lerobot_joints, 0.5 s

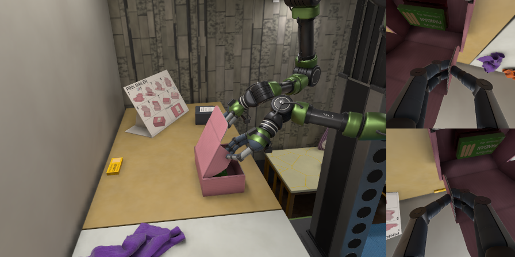R joints -35 -23 120 -52 -76 -35, 469 -111 163, 77 22 -60, -13 97 19, 0, tips 0 -6 144, 12 7 146, -12 9 146. L joints -34 -23 120 -52 -76 -35, 469 110 163, 77 -22 -60, 13 97 -19, 0, tips 0 7 143, 12 -7 146, -12 -7 146. Torso joints 731. Base. Camera 665 873 643, -9 -90 -43, -99 11 -4
{"right_j1.pos": -34.5, "right_j2.pos": -23.4, "right_j3.pos": 119.5, "right_j4.pos": -51.9, "right_j5.pos": -76.3, "right_j6.pos": -34.5, "right_grip.pos": 0, "right_thumb_x.pos": 0.0, "right_thumb_y.pos": -5.7, "right_thumb_z.pos": 143.8, "right_index_x.pos": 11.5, "right_index_y.pos": 7.0, "right_index_z.pos": 146.0, "right_middle_x.pos": -11.5, "right_middle_y.pos": 8.9, "right_middle_z.pos": 145.9, "left_j1.pos": -34.5, "left_j2.pos": -23.5, "left_j3.pos": 119.6, "left_j4.pos": -51.9, "left_j5.pos": -76.0, "left_j6.pos": -34.7, "left_grip.pos": 0, "left_thumb_x.pos": 0.0, "left_thumb_y.pos": 6.6, "left_thumb_z.pos": 143.3, "left_index_x.pos": 11.5, "left_index_y.pos": -6.7, "left_index_z.pos": 145.6, "left_middle_x.pos": -11.5, "left_middle_y.pos": -7.0, "left_middle_z.pos": 146.4, "t1.pos": 731.1, "forward.pos": 0.0, "left.pos": 0.0, "turn_left.pos": 0.0}

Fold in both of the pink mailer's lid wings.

{"right_j1.pos": -36.6, "right_j2.pos": -25.7, "right_j3.pos": 117.5, "right_j4.pos": -56.0, "right_j5.pos": -72.8, "right_j6.pos": -27.2, "right_grip.pos": 0, "right_thumb_x.pos": 0.0, "right_thumb_y.pos": 17.2, "right_thumb_z.pos": 130.8, "right_index_x.pos": 11.5, "right_index_y.pos": -13.5, "right_index_z.pos": 135.5, "right_middle_x.pos": -11.5, "right_middle_y.pos": -10.2, "right_middle_z.pos": 136.3, "left_j1.pos": -36.8, "left_j2.pos": -25.5, "left_j3.pos": 117.5, "left_j4.pos": -55.8, "left_j5.pos": -73.1, "left_j6.pos": -27.6, "left_grip.pos": 0, "left_thumb_x.pos": 0.0, "left_thumb_y.pos": -15.4, "left_thumb_z.pos": 131.3, "left_index_x.pos": 11.5, "left_index_y.pos": 13.1, "left_index_z.pos": 135.1, "left_middle_x.pos": -11.5, "left_middle_y.pos": 13.1, "left_middle_z.pos": 135.0, "t1.pos": 730.9, "forward.pos": 0.2, "left.pos": 0.0, "turn_left.pos": 0.0}
